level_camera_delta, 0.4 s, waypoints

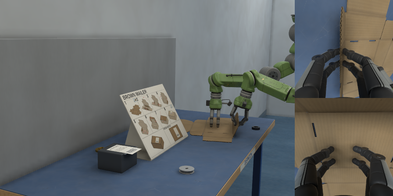R 386 493 2026, -1 100 0, -20 0 -98, 46, tips 19 -32 146, 18 31 146, -18 30 146, -18 -31 146. L 474 455 1891, -26 96 6, -94 -27 21, 0, tips 18 2 145, 18 -12 146, -18 -12 146, -18 2 145. Base. Camera 1350, 0 17 99, 100 0 0

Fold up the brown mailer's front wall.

R503515501500500499501t500501501i500501501m500504501r500500501 L499499500500500500505t500503500i500497500m500497500r500503501 B500500500
